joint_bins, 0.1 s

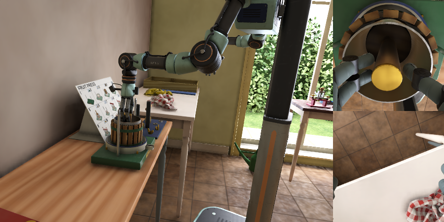R joints 6 57 77 57 -89 -101, 425 -591 1066, 0 0 -100, 0 100 0, 126, tips 0 -75 146, 12 74 147, -12 74 147. L joints 7 22 80 21 -88 106, 449 393 928, -1 1 -100, 34 -94 -2, 36, tips 0 27 145, 12 -26 147, -12 -26 147. Torso joints 945. Base. Camera -168 1208 1228, 45 -86 -25, -87 -48 7

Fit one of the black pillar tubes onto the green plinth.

128 128 128 128 128 128 255 128 128 128 128 128 128 128 128 128 128 128 128 128 128 128 85 128 128 128 128 128 128 128 128 128 128 128 128 128
